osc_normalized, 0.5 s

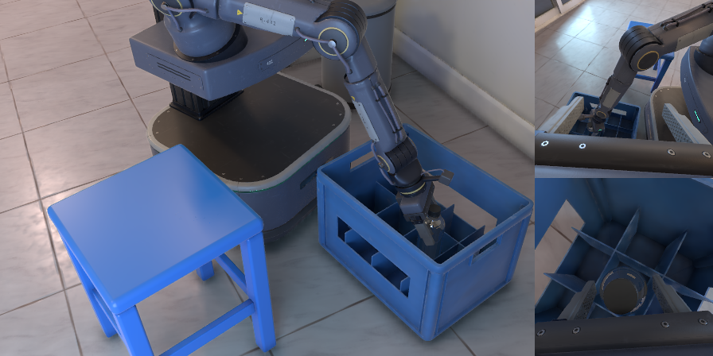R 574 8 171, 41 15 -90, 34 -94 0, 78. L 412 121 717, -3 -79 -62, -100 6 -3, 110. Camera 994 -926 1211, -54 53 -66, 75 66 -8

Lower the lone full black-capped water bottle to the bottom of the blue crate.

[-0.078, -0.036, 0.518, -0.004, 0.004, 0.000, -1.00, 0.000, 0.000, 0.000, 0.000, 0.000, 0.000, -1.00]
